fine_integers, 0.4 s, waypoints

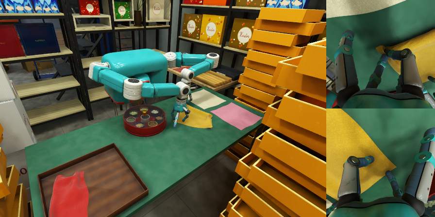R 429 78 13, 0 0 -100, -83 -56 1, 41, tips 0 -28 123, 96 0 108, 0 26 123, -96 0 108. L 305 231 32, -1 1 -100, 85 53 0, 0, tips 0 22 122, 75 0 122, 0 13 118, -83 0 119. Base. Camera 1097 -560 648, -68 52 -52, 59 81 4
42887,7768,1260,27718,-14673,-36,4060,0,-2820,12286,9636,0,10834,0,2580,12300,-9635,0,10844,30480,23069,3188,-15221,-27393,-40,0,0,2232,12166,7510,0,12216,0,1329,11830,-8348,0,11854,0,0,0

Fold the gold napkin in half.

42990,7795,1020,27743,-14695,0,0,0,-1010,11615,9264,0,11135,0,251,11237,-9240,0,11165,30531,23057,3198,-15231,-27389,-35,0,0,-165,10837,7562,0,12179,0,3992,8955,-8453,0,11815,16,0,2
